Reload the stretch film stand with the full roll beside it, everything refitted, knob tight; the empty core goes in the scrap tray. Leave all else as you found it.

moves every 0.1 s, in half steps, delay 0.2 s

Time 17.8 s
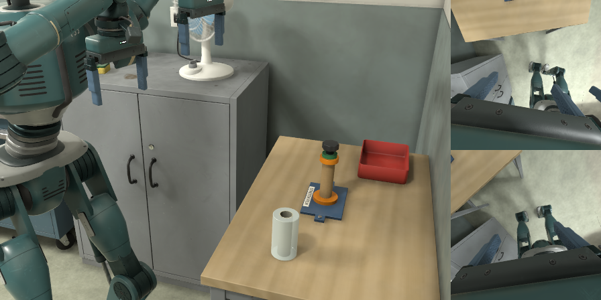C527 R443591492499600500436499423110e410553427 L486578540500600500436500423110e469529613

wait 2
L504500502498498500500
L510500507496494500500
L519502511492492502500
L525502515490488503500e499528522
L529506518488486503500e497532526
L531508520486484505500e500542530
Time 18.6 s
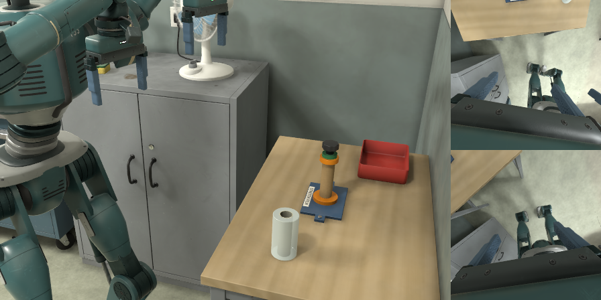C527 R443591492499600500436499423110e410553427 L488578541499600496440496420110e470533615

L537514520484482507500e506556532
L541522520482482509500e509566528
L541528516482484509500e513570523
L539536510483486511500e519576517
L538542500485488513500e526580507
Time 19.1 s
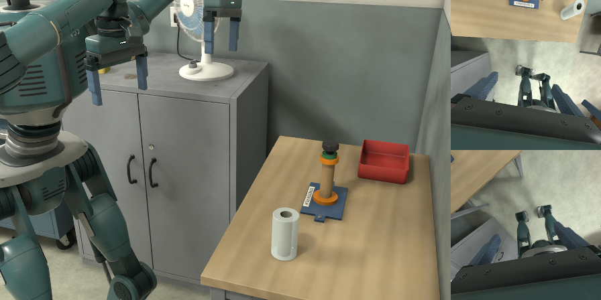C527 R443591492499600500436499423110e410553427 L498582547495598481454481414110e471545623

L535550488485490515500e532584496
L533554476487494515500e539580484
L528556460491500513500
Re500502500 L521554449495504512500e550568457
L517554435499506510500e553560447
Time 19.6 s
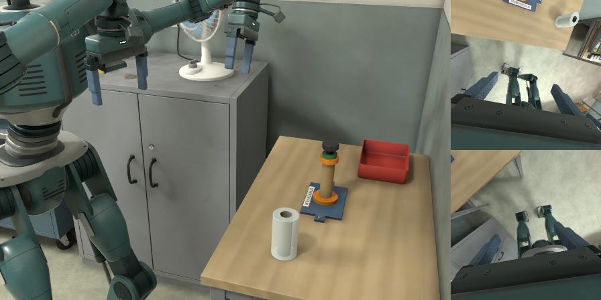C527 R443590492499600500436499423110e410553427 L507594544484593467464463414110e478567623

L512546425502510506500e557546433
L506542422506514502500e552536429
L502534420508516498500e550518423
L498528418512516495500e548504417
L498520422514514491500e542490420
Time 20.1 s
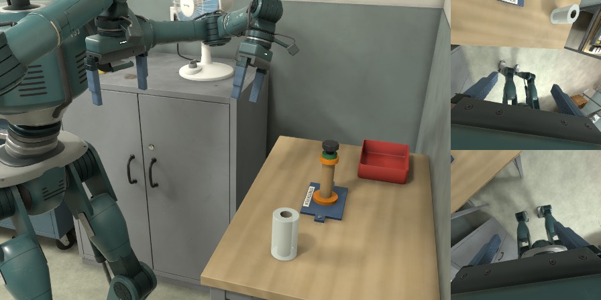C527 R443590492499600499436499423110e410553427 L511607525476592470459462417110e492581608

L498514430515514487500e534486424
L499510436515514483500e528476428
L499506446515514483500e522470433
L502500454515512483500e517470439
L504496462513510481500e513470445
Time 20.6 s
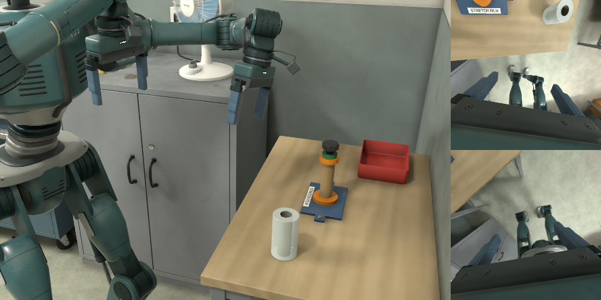C527 R443591492499600499436499423110e410553427 L510611506483597486445479419110e502579586

Re500500500 L506496468511506481500e508468456
L507496476509504485500e504472466
L505494482507504490500e503478472
L501496488506504492500e501484482
L502498494
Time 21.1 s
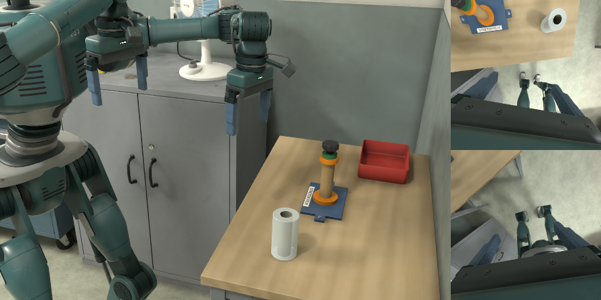C527 R443591491499600499436499423110e410553427 L511610497497600498437496422110e505571573

hold
L502500500500500500500
hold
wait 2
B503503503
B507509508
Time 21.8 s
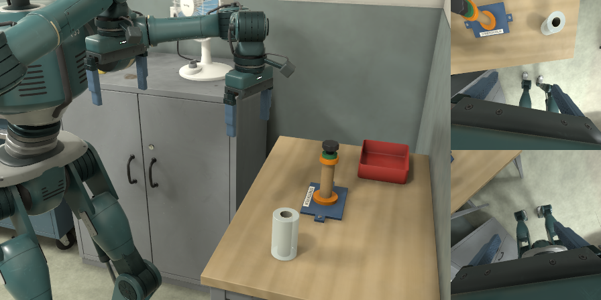C527 R443591492499600500436499423110e410553427 L511610496500600500436500423110e505569570

B512515514
B516520519
B520524524
B523528527
L500500502 B525532531
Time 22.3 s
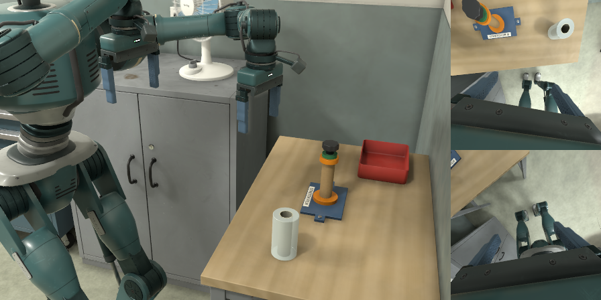C527 R452590495500600500439499421110e421553429 L519610502500600500439500421110e511569576

B527535533
B529537535
B530538536
B530539537
B529538536
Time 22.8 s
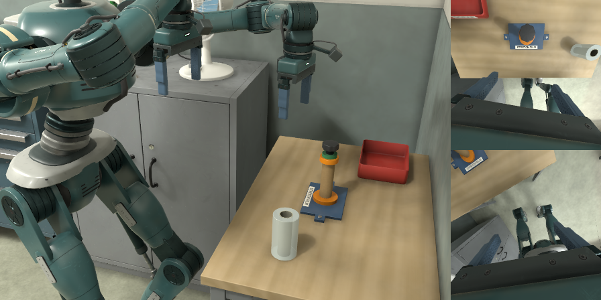C527 R476591508499600499448499415110e453553439 L543610523500600500449500414110e526569595

B529537535
B527534533
B525531530
B522528527
B519524523
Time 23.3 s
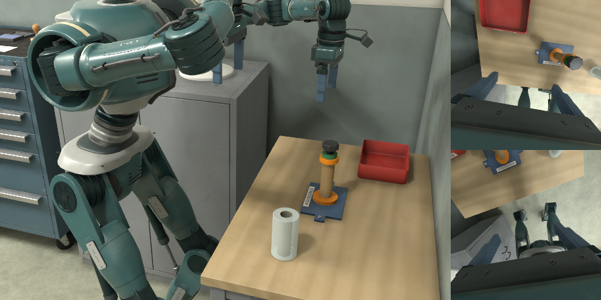C527 R503591527499600499460499408110e489553456 L567610550500600500460500408110e540569620

B514518518
B510513513
B506508508
hold
hold
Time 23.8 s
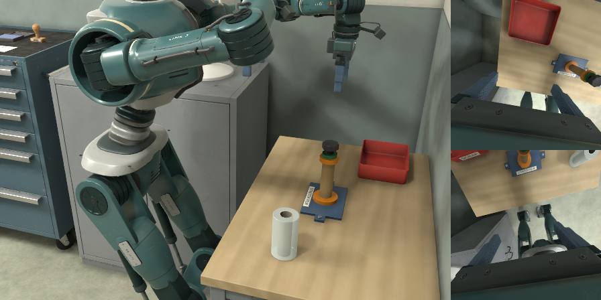C527 R517591540499600499467499406110e509553468 L579610568500600500468500405110e547569635

hold
hold
hold
hold
hold
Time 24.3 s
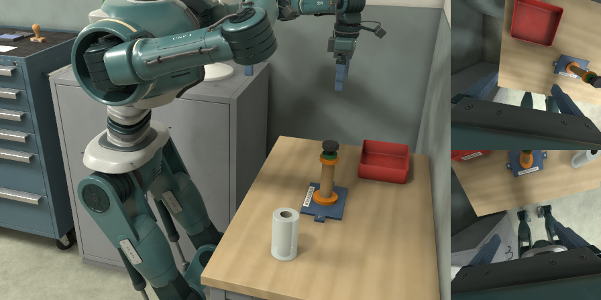C527 R517590540500600499468499405110e510553468 L579610569500600500468500405110e547569636

R508506496500532500460e487472491
R516512491500566500460e481462485
R525516485500590500460e483472483
R531522480500604500460
R537526476500610500466
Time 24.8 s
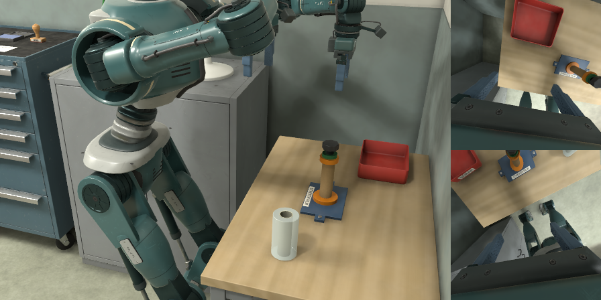C527 R520593539499600499433499426088e507548466 L579610569500600500468500405110e547569636

R541528474500612498500
R543530474502612498500
R543530474502612500500
R541530474500610500500
R541530474500612500500
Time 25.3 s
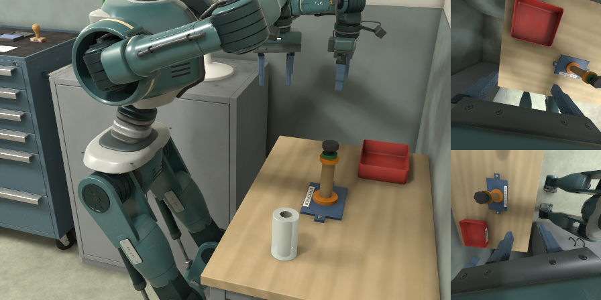C527 R530600533500600500400500508054e505547462 L579610569500600500468500405110e547569636

R541530476500612500500
R543530474500612500500
R543530474500610500500
R541530474500610498500
R541530474500612498500
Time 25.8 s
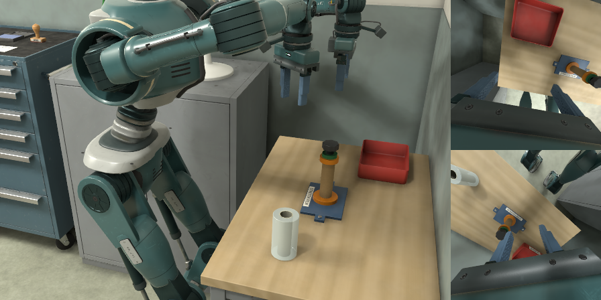C527 R541608526499600500455500589054e504547461 L579610569500600500468500405110e547569636

R541530474500614500500
R541530476502610500500
R541530476502610500500
R541530474500610500500
R541530474500614500500
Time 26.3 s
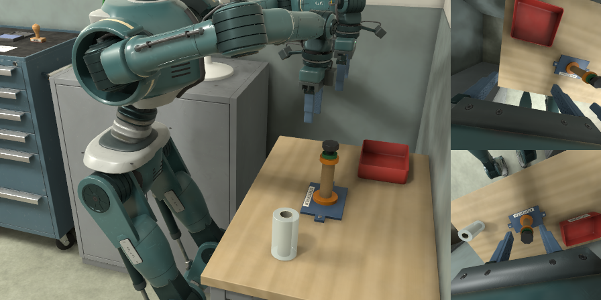C527 R551616519500600500552500586054e505548461 L579610569500600500468500405110e547569636

R537526478500612500500
R531522480500608500500
R523516485500598500500
R517512489502582500500e501486514
R510506495500546500500
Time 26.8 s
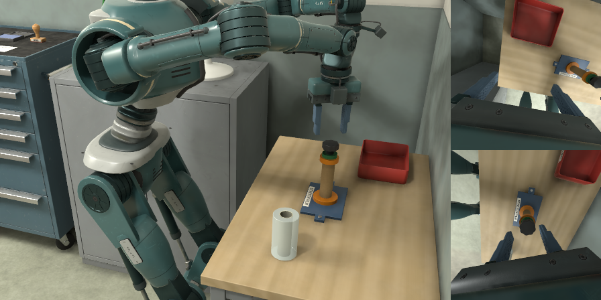C527 R561623512500600500600500502054e507550463 L579610569500600500468500405110e547569636

R502500500500516500500
R500500500
hold
R500504500
R496522502
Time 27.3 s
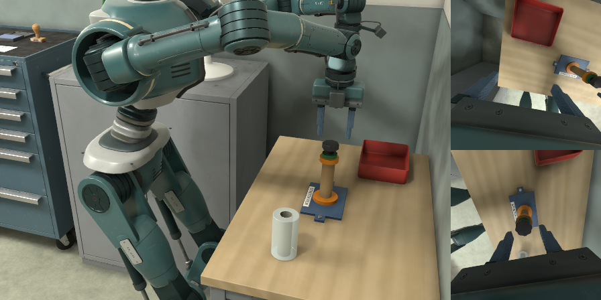C527 R562624512500600500596500473054e507548465 L579610569500600500468500405110e547569636

R492542502498500500500
R492548502
R496540500
R500522500
R500508500
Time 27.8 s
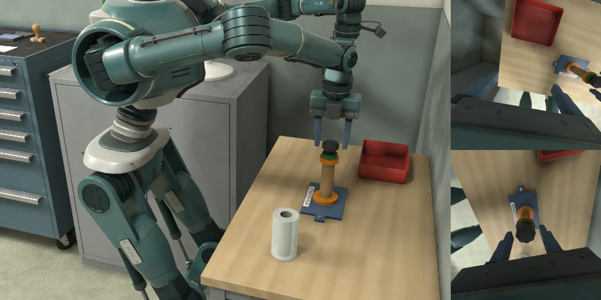C527 R561632512500600499596500473054e508551466 L579610569500600500468500405110e547569636

hold
R500500500500500500460
R500498500500500500460
R500498500500500500460
R500500500500500500460
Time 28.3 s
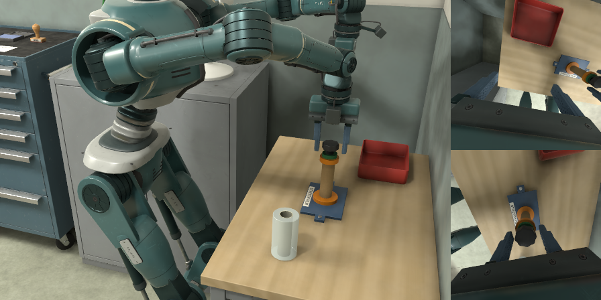C527 R561634512500600499596500473044e508553466 L579610569500600500468500405110e547569636

R502500500500500500490
R502500500500500500490
R502500500500500500490
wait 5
R502500500500450500500
R502500500500400500500
R502500500500376500500
